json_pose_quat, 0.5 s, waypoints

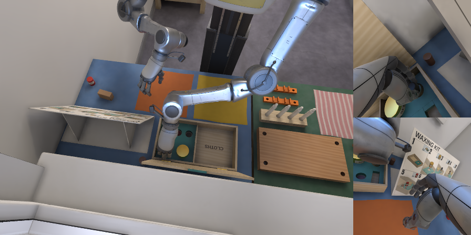R 427 -230 144, 0 0 -100, 92 -39 1, 62, tips 12 12 134, 25 90 136, 7 90 135, -11 90 131. L 657 -95 54, -3 1 -100, -99 -11 2, 18, tips 16 -33 134, 24 -66 136, 6 -68 135, -11 -61 131. Base. Camera 876 33 926, -39 -14 -91, -34 94 1
{"right": {"position": [0.427, -0.230, 0.144], "rotation": [0.002, 0.835, 0.551, 0.001], "gripper": 0.062, "thumb": [0.012, 0.012, 0.134], "index": [0.025, 0.090, 0.136], "middle": [0.007, 0.090, 0.135], "ring": [-0.011, 0.090, 0.131]}, "left": {"position": [0.657, -0.095, 0.054], "rotation": [0.005, 0.746, -0.666, -0.013], "gripper": 0.018, "thumb": [0.016, -0.033, 0.134], "index": [0.024, -0.066, 0.136], "middle": [0.006, -0.068, 0.135], "ring": [-0.011, -0.061, 0.131]}, "base": [0.000, 0.000, 0.000]}

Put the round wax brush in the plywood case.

{"right": {"position": [0.428, -0.230, 0.144], "gripper": 0.063, "index": [0.026, 0.091, 0.136], "middle": [0.007, 0.090, 0.136]}, "left": {"position": [0.657, -0.095, 0.046], "rotation": [0.003, 0.746, -0.666, -0.012], "gripper": 0.003, "thumb": [0.019, -0.065, 0.121], "index": [0.022, -0.047, 0.128], "middle": [0.006, -0.055, 0.130]}, "base": [0.000, 0.000, -0.001]}
